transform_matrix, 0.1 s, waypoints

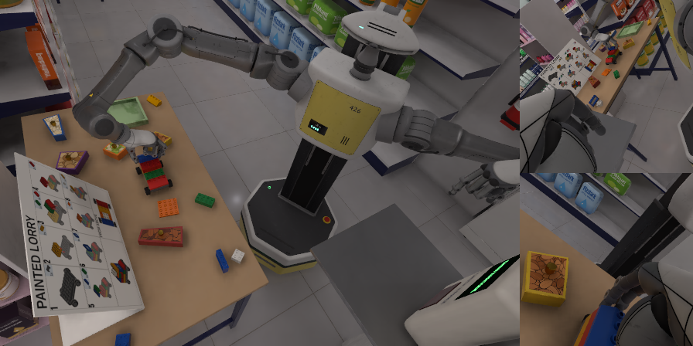R 487 -509 78, 0 0 -100, -87 50 0, 58, tips 12 13 134, 26 87 135, 7 87 134, -11 47 60. L 270 399 378, 0 0 -100, -42 91 0, 55, tips 11 -2 134, 16 -100 136, 7 -47 80, -11 -44 71. Base. Camera 923 55 867, -60 -20 -77, -49 86 16
right matrix: -0.496 -0.868 -0.002 0.487 -0.868 0.496 -0.002 -0.509 0.003 0.000 -1.000 0.078; gripper: 0.058; thumb: 0.012 0.013 0.134; index: 0.026 0.087 0.135; middle: 0.007 0.087 0.134; ring: -0.011 0.047 0.060
left matrix: -0.907 -0.421 -0.001 0.270 -0.421 0.907 0.005 0.399 -0.001 0.005 -1.000 0.378; gripper: 0.055; thumb: 0.011 -0.002 0.134; index: 0.016 -0.100 0.136; middle: 0.007 -0.047 0.080; ring: -0.011 -0.044 0.071
base: 0.000 0.000 0.000

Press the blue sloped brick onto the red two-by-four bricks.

right matrix: -0.487 -0.873 -0.005 0.488 -0.873 0.487 -0.006 -0.510 0.007 0.001 -1.000 0.077; gripper: 0.059; thumb: 0.013 0.012 0.134; index: 0.026 0.088 0.135; middle: 0.007 0.088 0.134
left matrix: -0.907 -0.421 -0.002 0.271 -0.421 0.907 0.005 0.397 0.000 0.006 -1.000 0.378; gripper: 0.054; thumb: 0.010 -0.003 0.134; index: 0.016 -0.099 0.136; ring: -0.011 -0.044 0.070
base: 0.000 0.001 0.000
